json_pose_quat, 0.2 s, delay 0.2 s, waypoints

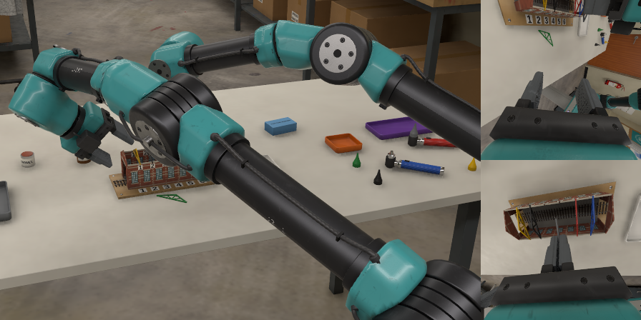R 839 -36 128, 14 4 -99, -37 -92 -9, 1. L 788 155 168, -21 -73 -65, -44 -52 73, 57. Camera -307 872 784, 64 -62 -45, -69 -72 1
{"right": {"position": [0.839, -0.036, 0.128], "rotation": [0.031, -0.979, 0.193, -0.064], "gripper": 0.001}, "left": {"position": [0.788, 0.155, 0.168], "rotation": [0.421, 0.872, -0.251, -0.001], "gripper": 0.057}}

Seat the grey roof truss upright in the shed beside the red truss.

{"right": {"position": [0.852, -0.040, 0.107], "rotation": [-0.015, -0.974, 0.206, -0.092], "gripper": 0.000}, "left": {"position": [0.791, 0.183, 0.175], "rotation": [0.406, 0.904, -0.127, -0.045], "gripper": 0.054}}
